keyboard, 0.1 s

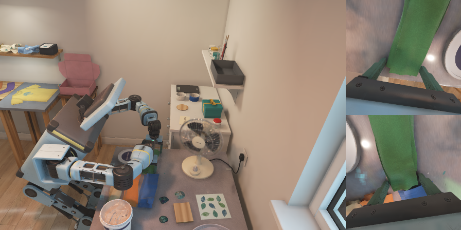R -90 1116 1151, 0 100 5, 100 0 -3, 80. L -68 1116 1346, -1 100 -5, -100 -1 4, 91. Base. Camera 1129, 3 52 86, 100 -6 0

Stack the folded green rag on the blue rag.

R> x3 L> x3
